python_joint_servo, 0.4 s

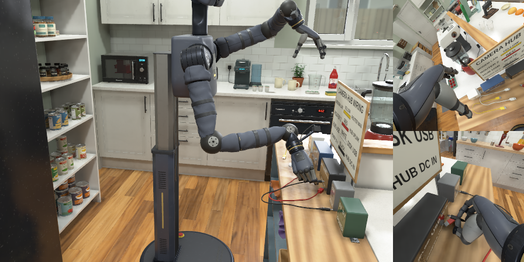R joints 13 18 -17 92 -23 -85 116, 567 -347 33, 50 -1 -87, -2 -100 0, 0, tips 18 36 106, 19 56 108, 7 45 62, -10 42 55, -22 42 51. L joints 111 19 -78 95 75 -97 73, 537 9 477, 0 0 -100, -100 0 0, 96, tips 15 12 123, 21 -106 124, 4 -106 125, -13 -107 122, -28 -104 102. Torso joints 874. Base. Camera 310 -1582 607, -16 94 -30, 99 17 1
right.servo_j([0.229, 0.316, -0.290, 1.608, -0.404, -1.491, 2.021])
right.gripper.move(0.000)
right.move_thumb(0.018, 0.036, 0.106)
right.move_index(0.019, 0.056, 0.108)
right.move_middle(0.007, 0.045, 0.062)
right.move_ring(-0.010, 0.042, 0.055)
right.move_little(-0.022, 0.042, 0.051)
left.servo_j([1.930, 0.329, -1.366, 1.650, 1.308, -1.698, 1.276])
left.gripper.move(0.096)
left.move_thumb(0.015, 0.012, 0.123)
left.move_index(0.021, -0.106, 0.124)
left.move_middle(0.004, -0.106, 0.125)
left.move_ring(-0.013, -0.107, 0.122)
left.move_little(-0.028, -0.104, 0.102)
torso.move(0.874)
base.move(0.000, 0.000, 0.000)

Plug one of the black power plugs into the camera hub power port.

right.servo_j([0.248, 0.309, -0.292, 1.581, -0.406, -1.482, 2.020])
right.move_thumb(0.019, 0.047, 0.100)
right.move_index(0.022, 0.044, 0.101)
right.move_middle(0.007, 0.046, 0.062)
right.move_ring(-0.011, 0.043, 0.055)
right.move_little(-0.021, 0.042, 0.051)
